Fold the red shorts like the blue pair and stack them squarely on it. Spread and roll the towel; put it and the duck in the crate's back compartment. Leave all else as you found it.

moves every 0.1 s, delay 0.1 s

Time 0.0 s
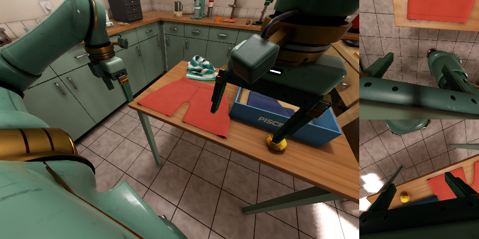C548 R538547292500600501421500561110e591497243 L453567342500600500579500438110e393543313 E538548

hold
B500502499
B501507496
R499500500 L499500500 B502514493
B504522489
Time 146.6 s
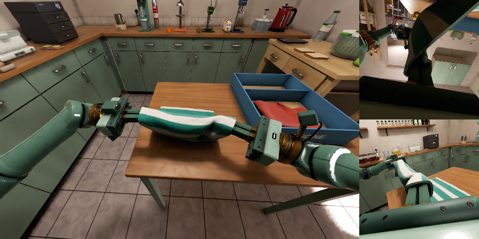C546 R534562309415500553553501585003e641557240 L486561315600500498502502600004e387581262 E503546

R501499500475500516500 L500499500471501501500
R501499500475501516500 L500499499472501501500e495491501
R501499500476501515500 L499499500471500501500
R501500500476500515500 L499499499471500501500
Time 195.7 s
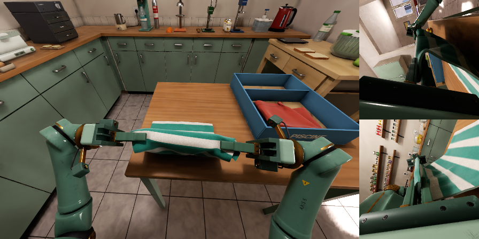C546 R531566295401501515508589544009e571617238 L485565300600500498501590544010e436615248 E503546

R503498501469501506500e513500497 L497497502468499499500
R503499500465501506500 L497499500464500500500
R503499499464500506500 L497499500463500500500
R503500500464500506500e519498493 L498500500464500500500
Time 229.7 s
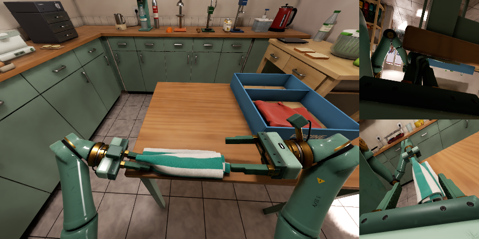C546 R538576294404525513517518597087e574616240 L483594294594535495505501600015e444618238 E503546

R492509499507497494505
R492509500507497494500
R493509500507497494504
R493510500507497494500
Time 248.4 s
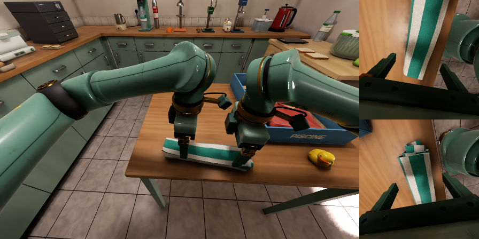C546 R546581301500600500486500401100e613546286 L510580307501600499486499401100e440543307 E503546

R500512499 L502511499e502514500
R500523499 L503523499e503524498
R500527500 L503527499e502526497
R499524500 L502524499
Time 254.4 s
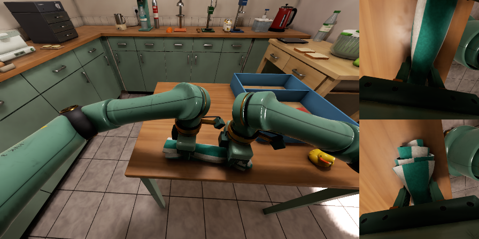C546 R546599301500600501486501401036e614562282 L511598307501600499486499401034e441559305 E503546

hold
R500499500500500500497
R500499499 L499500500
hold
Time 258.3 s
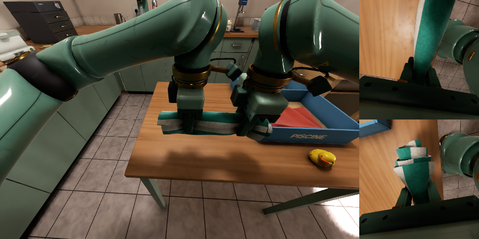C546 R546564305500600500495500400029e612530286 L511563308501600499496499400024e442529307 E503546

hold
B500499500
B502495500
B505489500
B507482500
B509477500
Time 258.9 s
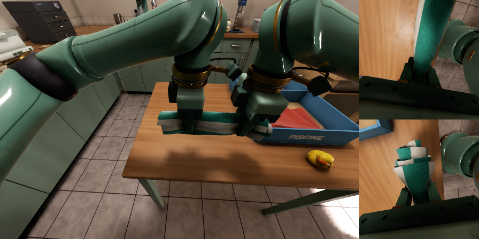C546 R546564305500600500495500400029e613530286 L511563308501600499495499400024e442529307 E503546

B511472500
B514466500
B516462500
B517458500
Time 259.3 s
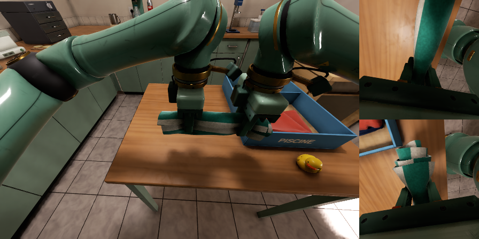C546 R546564305500600500495500400029e613530286 L511563308501600499495499400024e442529307 E503546

B518454500
B519451500
B521449499
B521447499
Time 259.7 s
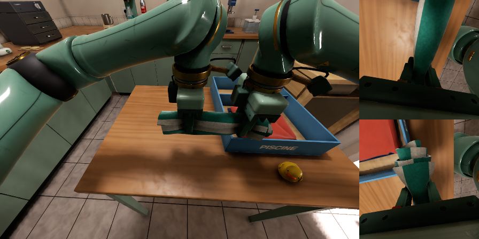C546 R546564305500600500495500400029e613530286 L511563308501600499496499400024e442529307 E503546

B521447500
B521447500
B521447500
B521449500
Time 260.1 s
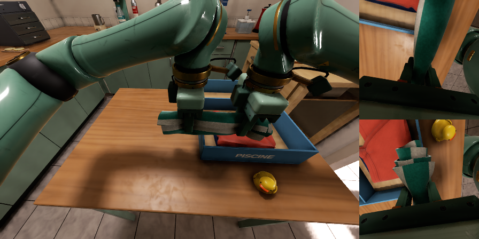C546 R546564305500600500495500400029e612530286 L511563308501600499496499400024e442529307 E503546

B520452500
B519454500
B517457500
B515461500
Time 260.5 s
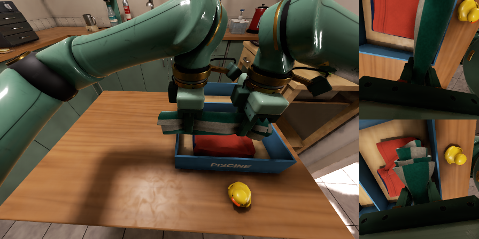C546 R546564305500600500495500400029e612530286 L511563308501600499496499400024e442529307 E503546

B514466500
B512471500
L498499500 B510476500
B507482499
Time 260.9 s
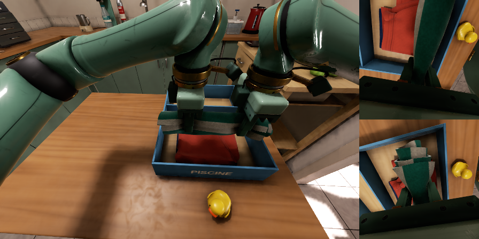C546 R546564305500600500495500400029e612530286 L511563308501600499496499400024e441529307 E503546

B505488499
B502494500
hold
hold
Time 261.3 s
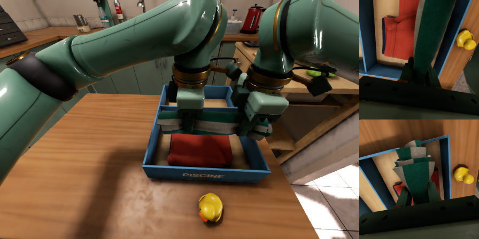C546 R546564305500600500495500400029e612530286 L511563308501600499496499400024e442529307 E503546

hold
hold
R499499517501500500500 L500500516502500500500
R498499534503500500500 L500500532503500500500
R498500542504500500497 L499500541504499500500
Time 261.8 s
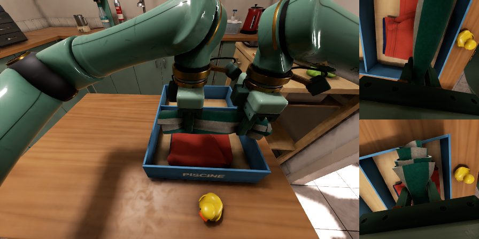C546 R545564310500600501495501400029e610531288 L511563312501600501495501400024e442530307 E503546

R499500542504499500500e487502509 L499500540504499500500
R499499541504499500500 L499499539505500500500
R498499540505500500500 L499500539505500500500e511511501
R498499539505500500497 L500501539505499500500e513511501
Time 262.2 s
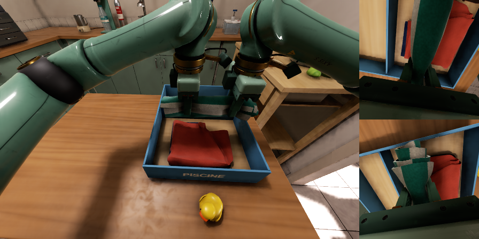C546 R545564327500600506496506400028e604532292 L510563329501600506496506400024e445533307 E503546

R498499539505500500500 L500501538505499500500e515510501
R498500540505500499500 L499500539506500500500
R498500541506500499500 L499500541506500500500
R498499542506499500500 L499501542506499500500
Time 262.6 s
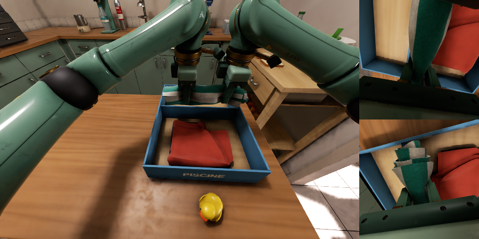C546 R544564344501599511496511401028e596535296 L510563345501599512496512401024e452537307 E503546

R498500542506500500500 L500502542506499500500
R498501540506500500497 L499502540506500500500
R498502537506500500500 L499502536506500499500
R499502531507500500500 L499502530506500499500
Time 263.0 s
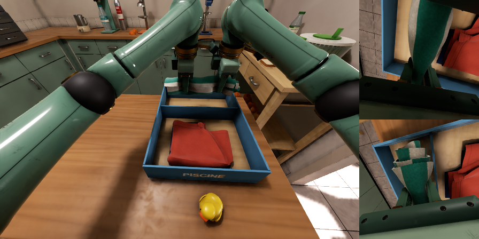C546 R544565361501598518497518402028e585538300 L509564362501598518496518402023e462538306 E503546

R499503525506500500500 L499503525506500500500
R499504519505500500500 L500504519505500500500
R499506515 L501506515504500500500
R500508511503500500497 L501508511
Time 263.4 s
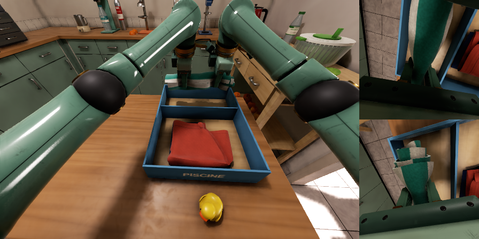C546 R543567371500597524497524403027e579540301 L508566372501597523496523403023e467536305 E503546

R500509508 L500508508502500500500
R500506504 L500505504502500500500
hold
L500499500
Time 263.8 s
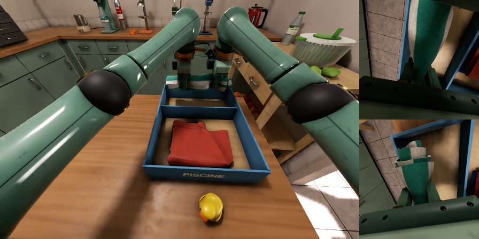C546 R543570374501597525497525403027e578541301 L508569375501597526496526403023e468537304 E503546

R500498499501501500500
hold
hold
hold
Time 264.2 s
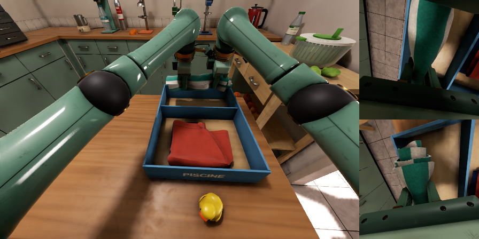C546 R543570374501597526496526404027e578541301 L508569375501597526496526403023e468537304 E503546

hold
hold
L500498499
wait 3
R500510499 L500510499
R500520499 L500521499
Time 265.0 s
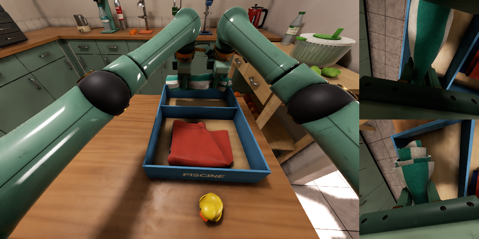C546 R543570374501597526496526404027e578542301 L509569375501597526496526404023e467538304 E503546

R501525500 L500526500
R500523500 L501523500
R500522499 L501520499
R500520499 L500520499
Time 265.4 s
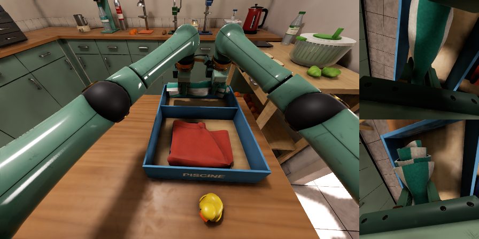C546 R543580374501597526496526404027e579548300 L509580375501597526496526403023e466544305 E503546

R500519500 L500519501
R500518501 L500518501
R500518502 L501517501
R500516503 L500516502
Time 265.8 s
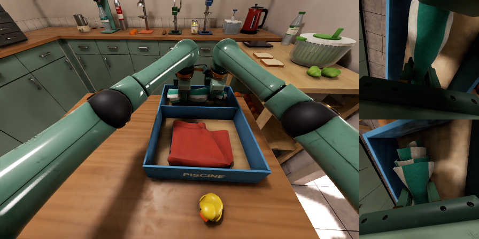C546 R543589374501597526496526403027e579553300 L509588376501597526496526403023e466548304 E503546

R500513502 L500513502
R500509501 L500510501
R500505500 L500506500
R500503500500500500506 L500503500500500499510
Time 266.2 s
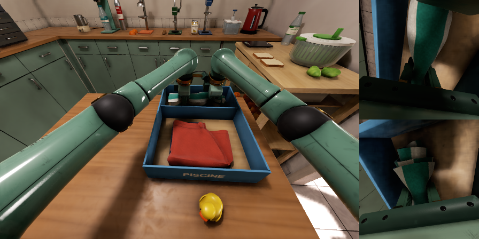C546 R543594376501597526496526403027e579555300 L509593377501597526496526403023e467550304 E503546

hold
R499500499499500500511 L500500499499500500511
hold
R500498498499500500511 L500498498499500500512
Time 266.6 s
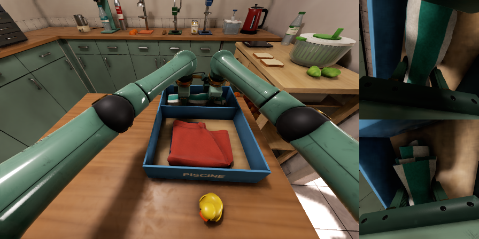C546 R543595375501597525497525403045e578555300 L509594377501597525496525403045e467550304 E503546

R500498498498500500500 L500498498498500500500
R500498497498500500512 L500498497498500500512
R500497495498500500500 L500498495498500500500
R500497494498500500512 L499498494498500500511
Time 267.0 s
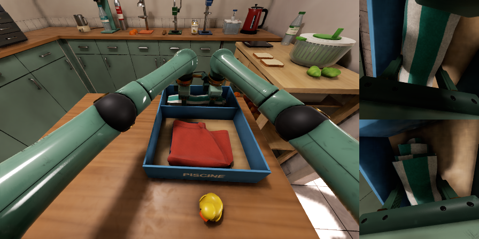C546 R543595375501597523497523403068e578554300 L509593376501597523496523403069e468549304 E503546

R499497493498500500500 L499498493498500500500
R500498493498500500500 L499498493498500500500
R500499495498500500500 L499498495
R500499497
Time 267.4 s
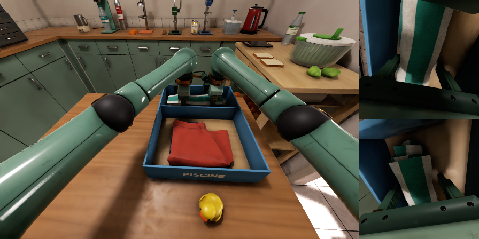C546 R543594372501598520496520402080e578554300 L509593373501598520496520402080e466550304 E503546

L500499499
hold
hold
R500495500 L500495500
R500490501 L500490501
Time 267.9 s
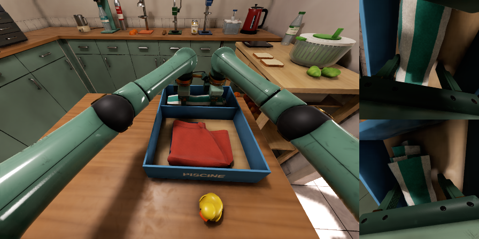C546 R543594372501598519496519402080e578554300 L509593373501598519496520402080e467550304 E503546

R500485501 L500486501
R500483500 L500483500
R500481499 L500481500
R500478499 L500479499
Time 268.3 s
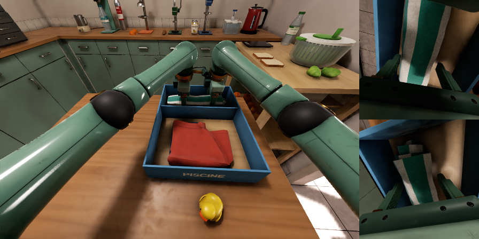C546 R543588372501598519496519402080e578550300 L509587374501598520496520402080e468546304 E503546

R500472498501500500500 L500473498
R501467497 L500468497
R502466494501500500500 L499467495501500501500
R503467492 L499470492501499501500
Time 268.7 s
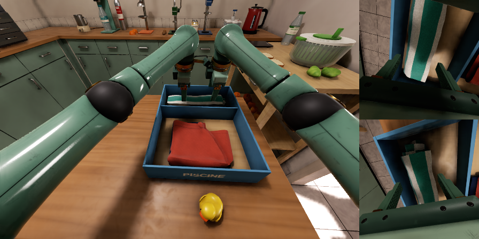C546 R544576372501598520496520402080e578544301 L509575373501598520496520402080e468539304 E503546

R505474489499500500500 L498477488500497500500
R508481485497500500500 L497484485498495499500
R514486478495500500500 L497489480496493499500
R519487472494500500500 L496490474496492499503
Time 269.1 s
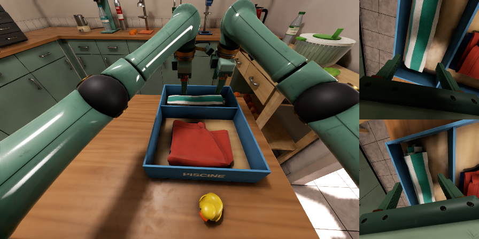C546 R546566366500598518496518402080e584539300 L508567368501598519501519402080e464539305 E503546

R525488466495500500500 L495491468496493499500e473500505
R529490462495500500500 L494493464496493499500e466491505
R534493457494500500500e549486477 L493495458495493499500
R534497456494500500500 L493497457495494500500
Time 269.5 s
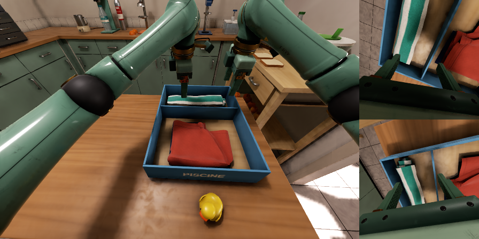C546 R557562352500599512496512401080e602535293 L506564354501599515512515402083e451538308 E503546

R522499470495500500500 L495499472496496500500
L498500488
R501500498
hold
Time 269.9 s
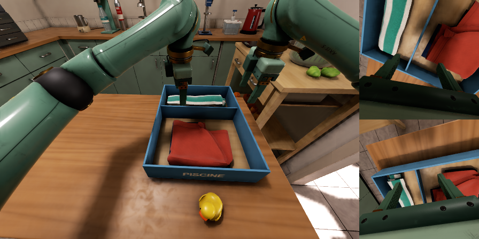C546 R565561343500600507496507400080e610533289 L505563345501599511517511402083e446536308 E503546

B499500500
B491500500
B478499500
R499498497 B470499500
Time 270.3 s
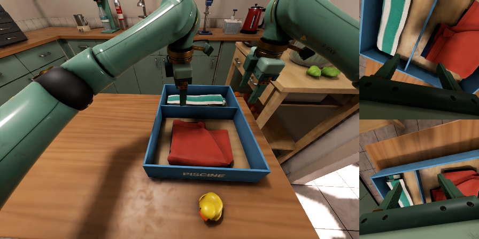C546 R565561342500600506496506400080e610532286 L505564344500599510517510402083e446536305 E503546

B473499500
B485500500
hold
hold
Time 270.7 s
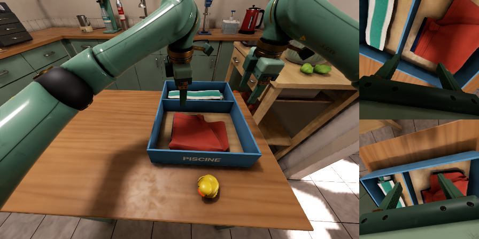C546 R565561343500600507496507400080e609533289 L505563345500599511517510402083e446536308 E503546

hold
hold
R500500499 L507500479499497500500
L514501460498493501500
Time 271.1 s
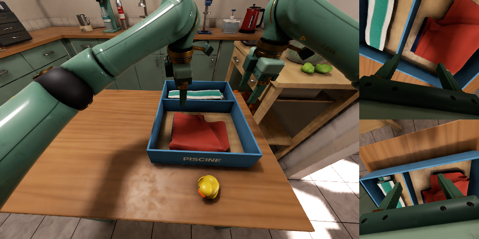C546 R565561343500600507496507400080e609533289 L505563344501599510518510402083e445535308 E503546

L516499452498492502500
L515499453497492501500e505487499
L514501455497492501500
L514502456497491501500
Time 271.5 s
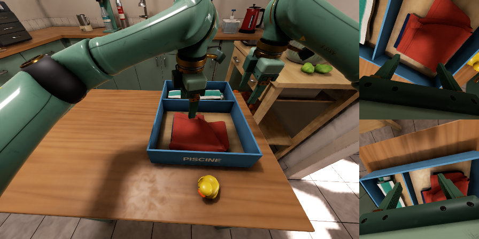C546 R565561342500600507496507400080e610533289 L512564325498600507529508405083e446529307 E503546

L514501458497492501500
L513502460497492501500
L512503463497492501500e512493498
L511503466497492501500
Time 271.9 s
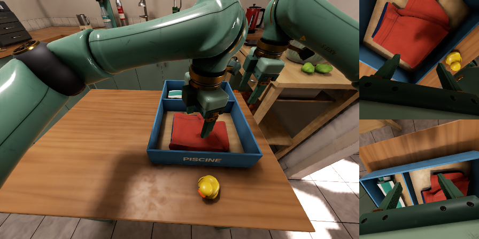C546 R565561342500600507496507400080e610533289 L518565308496600504541505409083e451524306 E503546

L510503468497492501500
L509503470497492501503
L508504472497492501500
L507504475497491501500
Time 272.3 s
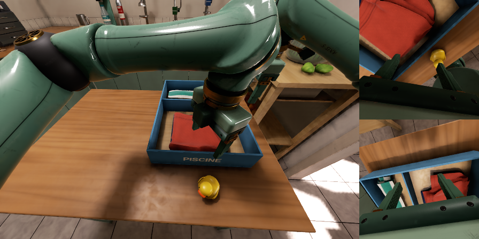C546 R565561342500600507496507400080e610533288 L522567296494600500551503414086e456520304 E503546

L506505477497491501500
L505505479497492501500e508502499
L504507481498494501500e509503499
L504510483498496501500
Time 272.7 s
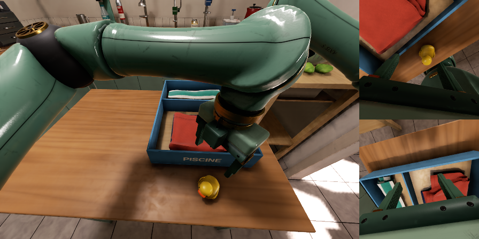C546 R565561342500600507496507400080e609533289 L525569287493600495562501421086e460520304 E503546

L504513485499497501500
L503516486499497501500
L502518488499497501500
L502517490499497500500
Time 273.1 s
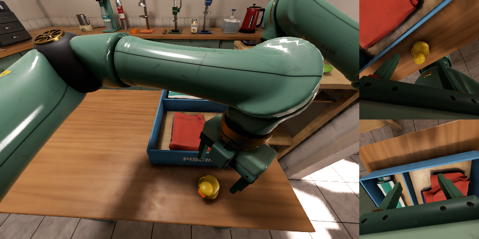C546 R565561342500600507496507400080e609533289 L527576281491599493565501424086e463523304 E503546

L501511494499499500500
hold
hold
hold
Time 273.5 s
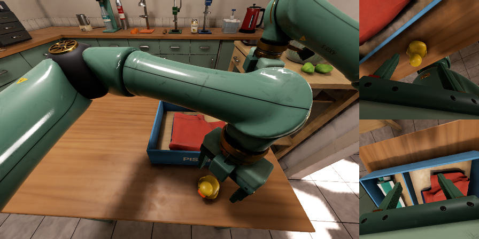C546 R565561342500600507496507400080e610533289 L527580279491599492567500425086e464525304 E503546

hold
hold
L500500500
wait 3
L497508500
L495518500
L495523499e497521504
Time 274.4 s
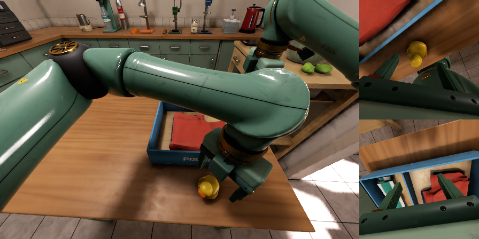C546 R565561342500600507496507400080e609533289 L526582279491599492567500425086e463527305 E503546

L496524498
L498523497500499500500
L499520498500499500496
L499515499
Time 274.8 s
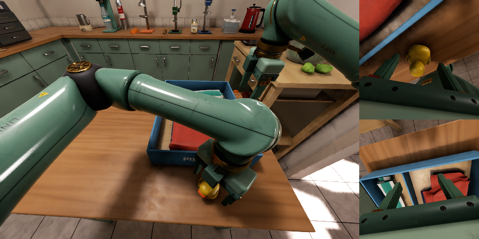C546 R565561342500600507496507400080e610533289 L525593279491599492567500426085e463535306 E503546

L499511499
hold
L500501499
hold
